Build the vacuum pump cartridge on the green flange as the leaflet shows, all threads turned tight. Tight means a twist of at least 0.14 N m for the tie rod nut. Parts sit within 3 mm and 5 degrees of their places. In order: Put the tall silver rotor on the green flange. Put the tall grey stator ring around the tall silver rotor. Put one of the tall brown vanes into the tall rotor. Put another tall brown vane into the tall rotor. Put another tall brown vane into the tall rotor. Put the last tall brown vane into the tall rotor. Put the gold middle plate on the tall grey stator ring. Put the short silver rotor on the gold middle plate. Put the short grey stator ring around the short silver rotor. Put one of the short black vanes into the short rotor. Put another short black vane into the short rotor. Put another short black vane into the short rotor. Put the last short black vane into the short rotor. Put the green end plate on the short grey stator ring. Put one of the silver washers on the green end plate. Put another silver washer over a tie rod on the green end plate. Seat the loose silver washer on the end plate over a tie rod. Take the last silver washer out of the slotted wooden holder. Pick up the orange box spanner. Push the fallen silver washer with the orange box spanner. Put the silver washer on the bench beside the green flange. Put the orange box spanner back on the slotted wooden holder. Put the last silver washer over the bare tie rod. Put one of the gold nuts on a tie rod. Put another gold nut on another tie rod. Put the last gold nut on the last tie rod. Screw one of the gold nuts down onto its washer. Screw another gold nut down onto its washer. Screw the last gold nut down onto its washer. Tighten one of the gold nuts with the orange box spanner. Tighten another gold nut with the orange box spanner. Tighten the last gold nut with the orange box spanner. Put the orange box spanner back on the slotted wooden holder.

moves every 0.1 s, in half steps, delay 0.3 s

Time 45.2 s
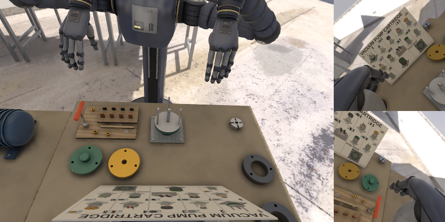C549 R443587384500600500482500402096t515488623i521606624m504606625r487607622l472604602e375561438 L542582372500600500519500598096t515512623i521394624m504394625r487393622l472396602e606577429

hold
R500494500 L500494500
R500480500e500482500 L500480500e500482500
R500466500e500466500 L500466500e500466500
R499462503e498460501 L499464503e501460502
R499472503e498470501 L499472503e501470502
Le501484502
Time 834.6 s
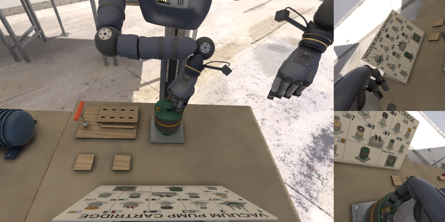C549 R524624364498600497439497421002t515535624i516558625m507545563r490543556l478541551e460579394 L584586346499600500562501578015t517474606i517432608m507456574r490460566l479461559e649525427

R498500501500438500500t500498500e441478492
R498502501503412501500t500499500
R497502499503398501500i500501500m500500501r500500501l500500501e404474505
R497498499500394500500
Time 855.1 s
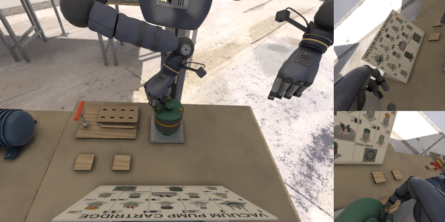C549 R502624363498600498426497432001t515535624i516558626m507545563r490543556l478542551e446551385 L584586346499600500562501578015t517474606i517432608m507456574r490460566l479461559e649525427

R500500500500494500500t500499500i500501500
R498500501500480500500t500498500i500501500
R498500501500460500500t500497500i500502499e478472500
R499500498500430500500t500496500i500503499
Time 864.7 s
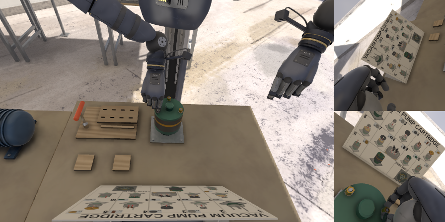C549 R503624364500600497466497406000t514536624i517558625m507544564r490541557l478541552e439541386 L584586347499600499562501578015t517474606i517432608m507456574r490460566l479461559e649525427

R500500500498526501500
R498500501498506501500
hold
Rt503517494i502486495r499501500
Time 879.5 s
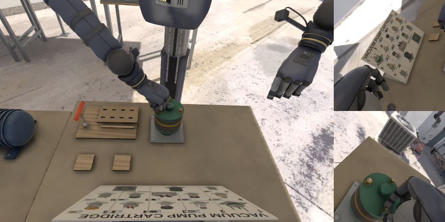C549 R503624364504600500596497472000t514535624i516558625m506544569r490540561l479540555e431516391 L583586347499600500562501578015t517474606i517432608m507456574r490460566l479461559e649525426

R499498498498548501500
R501498497498556501500t504518494m500500497l500501498e518502495
R501498497500578500500m500501498r499501499e500530490
R502498499500598500500e486568483
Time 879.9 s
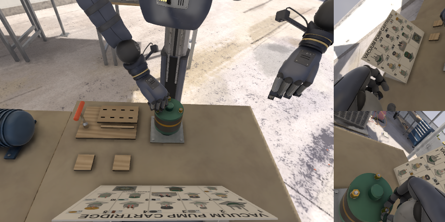C549 R502624363503600498570497429001t515535624i517557625m506544565r490541557l479541552e440511390 L584586346499600499562501578015t517474606i517432608m507456574r490460566l479461559e649525427

R502498499498606501500e488606479
R502498499500608500500m500500499r500502499e490634482
R502498499500608500500e511638488
R500498500501604502500
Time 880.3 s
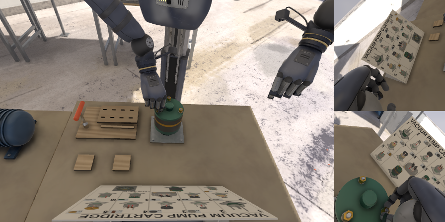C549 R503624363502600497519497402001t515535624i517557625m506545563r490542556l478541551e438525387 L584586347499600499562501578015t517474606i517432608m507456574r490460566l479461559e649525427

R500498500501590502500
R500498500498568501500
R500498500498534501500
hold
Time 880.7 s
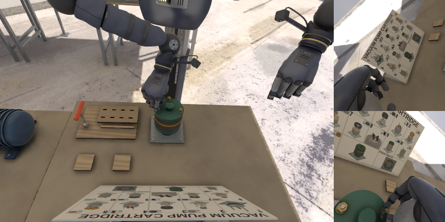C549 R502624364499600498444498417001t516535624i517558625m506545563r490543556l478541551e444547385 L584586346499600499562501578015t517474606i517432608m507456574r490460566l479461559e649525427

R498498501500500500500
hold
Rt502511497i500491497
Rt500502500i500498500
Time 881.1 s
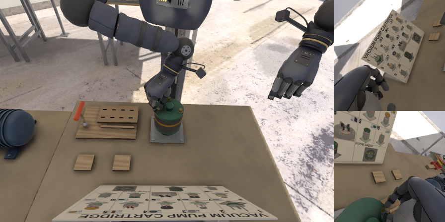C549 R502624364498600498427497432001t516536624i517558625m506545562r490543556l478541551e447550385 L584586347499600499562501578015t517474606i517432608m507456574r490460566l479461559e649525427

Rt500499500i500501500
Rt500498500i501502500
Rt500497499i500503499
R500500500t500494500i500506500m500500502r500499501l500499501
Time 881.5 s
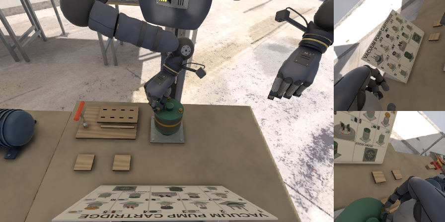C549 R503624363498600498427497432003t515534625i516559626m506545562r490543556l478541551e447550385 L584586346499600500562501578015t517474606i517432608m507456574r490460566l479461559e649525427

Rt500486500i499514500m500499506r500499502l501498503
Rt500479500i499521500m500498507r500498506l501498505
Rt500475500i499525500m500499507r500499504l500499503
Rt501470500i499526500m500500506r500497504l500500502
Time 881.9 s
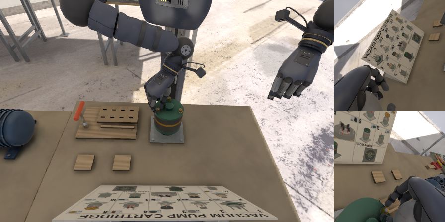C549 R502624363498600498427497432010t515529624i517564625m506545564r490543556l478541552e447550385 L584586347499600499562501578015t517474606i517432608m507456574r490460566l479461559e649525427

Rt503462495i500522498r500499505l500500502
Rt505468492i500513498
Rt505481492
Rt501501501l501500502
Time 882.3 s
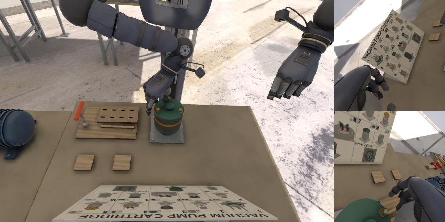C549 R502624364498600498427497432063t513494624i515601625m506543573r490539563l478539556e446550385 L583586347499600499562501578015t517474606i517432608m507456574r490460566l479461559e649525426

Rt498510504r500500501
hold
Rt499506502l500500501
hold
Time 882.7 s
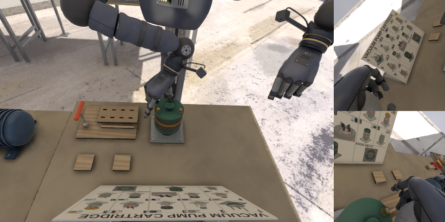C549 R503624363498600498427497432077t516482621i515605624m506543574r490540566l479539559e447550385 L584586347499600500562501578015t517474606i517432608m507456574r490460566l479461559e649525427

hold
hold
hold
hold
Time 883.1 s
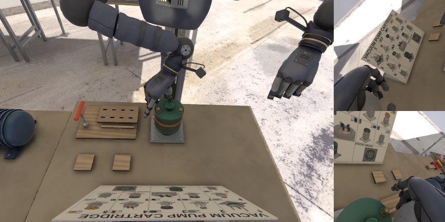C549 R503624364498600498427497432072t515488623i515605624m506543574r490540566l479539559e447550385 L584586347499600499562501578015t517474606i517432608m507456574r490460566l479461559e649525427

R500498500
R500496500
R500492500
R500486500
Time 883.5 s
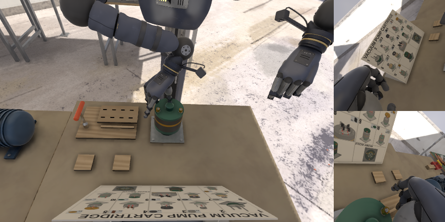C549 R502624364498600498427497432072t515488623i515605624m506543574r490540566l479539559e447550385 L584586347499600499562501578015t517474606i517432608m507456574r490460566l479461559e649525427

R498478501
R498468501e496476498
R497464499e496472498
R490466500500498500500
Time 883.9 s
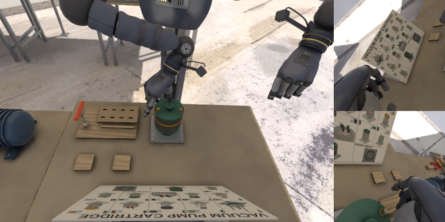C549 R503622364498600498427497432071t515488623i515605624m506543574r490540566l479539559e446548385 L584586346499600500562501578015t517474606i517432608m507456574r490460566l479461559e649525427

R474474501500492500500
R449492503500484500500
R423508504502476499500
R406514504502470499500e398474535
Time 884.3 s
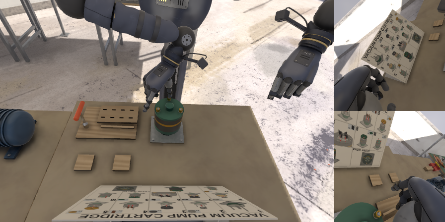C549 R501614363498600498428497431071t515488623i515605624m506543574r490540566l479539559e442543385 L584586347499600500562501578015t517474606i517432608m507456574r490460566l479461559e649525427

R396514503502468499500e388468549
R392516505502466499500e382478565
R392516505502466499500e384480579
R392516505500466500500e391476589
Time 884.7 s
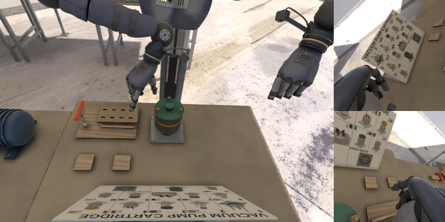C549 R484616364499600498443498418071t515488623i515605624m506543574r490540566l479539559e421538393 L584586346499600500562501578015t517474606i517432608m507456574r490460566l479461559e649525427

R391516506502466499500e397488604
R392516505502466499500e397518626
R394516504502466499500e413528632 Le500510500
R399514504500468500500e436524619
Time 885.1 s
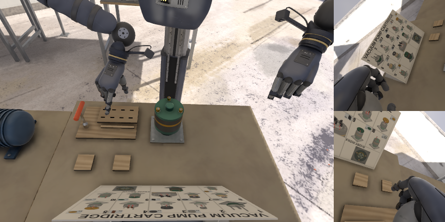C549 R457620365500600499469499405071t515488623i515605624m506543574r490540566l479539559e396534412 L584586346499600500562501578015t517474606i517432608m507456574r490460566l479461559e649524426

R409512504500472500500e456510600
R426514505500476500500e474510576
R447516500500482500500e484512552
R473524499500490500500
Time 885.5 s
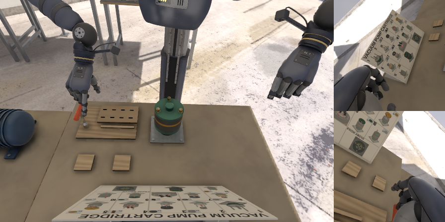C549 R435623366501600500493500400071t515488623i515605624m506543574r490540566l479539559e381538438 L583586347499600500562501578015t517474606i517432608m507456574r490460566l479461559e649525427

R490524500
hold
hold
R503500501
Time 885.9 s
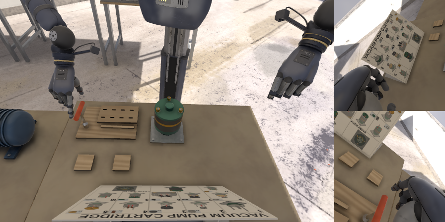C549 R427627366501600500501500400071t515488623i515605624m506543574r490540566l479539559e379541444 L584586347499600499562501578015t517474606i517432608m507456574r490460566l479461559e649525427

R501500502
hold
hold
hold
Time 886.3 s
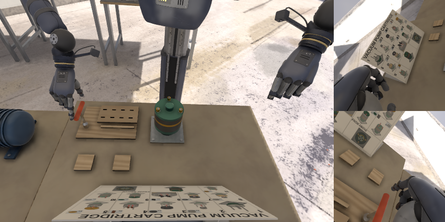C549 R427628366501600500501500400071t515488623i515605624m506543574r490540566l479539559e379541444 L584586347499600500562501578015t517474606i517432608m507456574r490460566l479461559e649525427

hold
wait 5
R503512498
R505522497501498502500
R505524497
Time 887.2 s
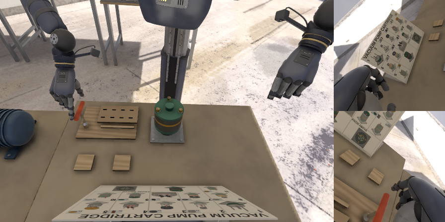C549 R427628366501600500501500400071t515488623i515605624m506543574r490540566l479539559e379541444 L584586347499600499562501578015t517474606i517432608m507456574r490460566l479461559e649525427

R501522497
R500520500
R501518502
R500510500
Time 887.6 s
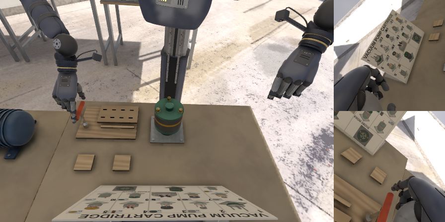C549 R428633365500600501502501400071t515488623i515605624m506543574r490540566l479539559e380544442 L584586346499600500562501578015t517474606i517432608m507456574r490460566l479461559e649525427

hold
hold
hold
hold
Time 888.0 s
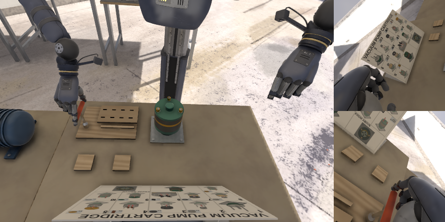C549 R428635366500600501502501400071t515488623i515605624m506543574r490540566l479539559e381545441 L584586347499600499562501578015t517474606i517432608m507456574r490460566l479461559e649525427

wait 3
Rt500504501i500495501
Rt500510502i500490502
Rt500510501
Ri500494500
Rt500503501i500496501
Rt500507502i500491502m500500498r500501498l500500498
Rt500512502i500487502m500500497r500500497l501500497
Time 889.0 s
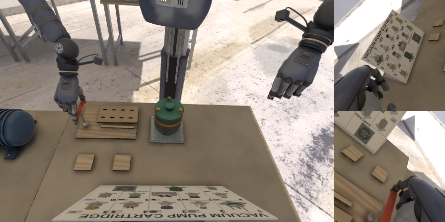C549 R428635366500600501502501400060t516495624i515598625m506543574r490540566l479539559e381545441 L584586347499600499562501578015t517474606i517432608m507456574r490460566l479461559e649525427

Rt500513502m500500497r500500497
Rt500513502m500500497r500500497l501501497
R498498501m500500497r500500497
Rm500500497r500500497l500500498
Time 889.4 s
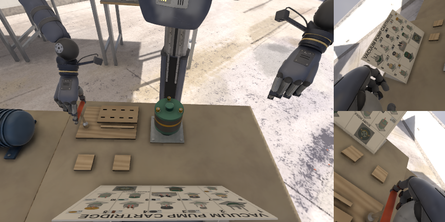C549 R428635366500600501502501400060t515495624i515596626m506544571r490540563l479539557e381545441 L584586347499600499562501578015t517474606i517432608m507456574r490460566l479461559e649525427

R500494500m500500497r500500497l500500498
R500488500
R500486500m500500497r500501497l500501498
R500484500
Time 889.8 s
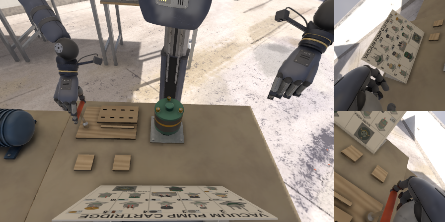C549 R428634366500600501502501400060t515495625i515596625m506544567r490540560l479540554e381545441 L584586346499600500562501578015t517474606i517432608m507456574r490460566l479461559e649525427

R500488500
Rm500501498r499501499l500501499
R503498501
hold
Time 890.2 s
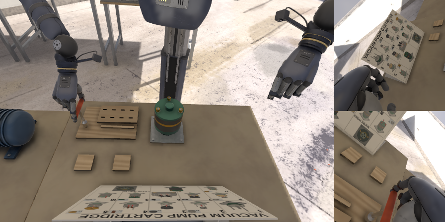C549 R428632366500600501502501400060t515495625i515596625m506544564r490541557l479541552e380544442 L584586347499600499562501578015t517474606i517432608m507456574r490460566l479461559e649525427

Rr500501499
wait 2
R498496501
R498492501
R500486500
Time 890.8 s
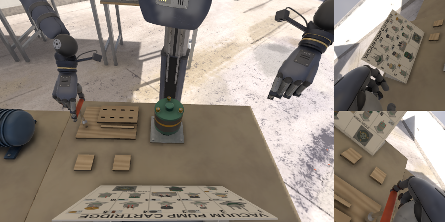C549 R428632366500600501502501400060t515495625i515596625m506545563r490542556l478542551e380543442 L584586347499600500562501578015t517474606i517432608m507456574r490460566l479461559e649525427

R500482500
R500478500500496500500
R502474499498490501500e496480508
R507472500500484500500e497476502
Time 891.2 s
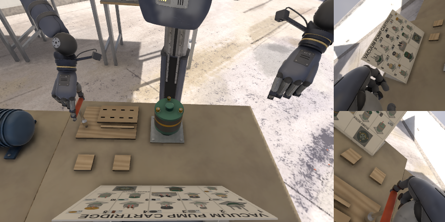C549 R428630366500600501502501400060t515495625i515596625m506545563r490542556l478542551e380542443 L584586347499600500562501578015t517474606i517432608m507456574r490460566l479461559e649525427

R514472500500476500500e496484508
R524474500500468500500e496494505
R536478500500464500500e502488492 Le500500500
R545478499500460500500e506488481
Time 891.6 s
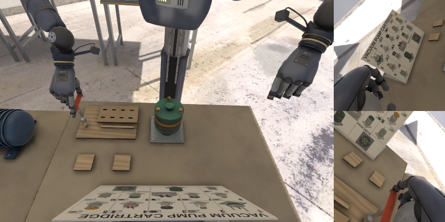C549 R429624365500600500512500401060t515495625i515596625m506545563r490542556l478542551e379539444 L584586347499600500562501578015t517474606i517432608m507456574r490460566l479461559e649526427

R552476498500454500500e507486478
R557474498500450500500e512480468
R557474498500450500500e514486464
R559474498500450500500e514492464
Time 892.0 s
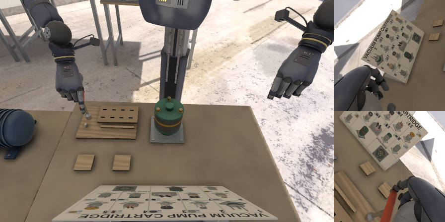C549 R439619365499600500544500410060t515495625i515596625m506545563r490542556l478542551e380536441 L584586347499600500562501578015t517474606i517432608m507456574r490460566l479461559e649526427

R560476500500450500500
R558476500500450500500
R558474500500448500500
R558474500499448498500
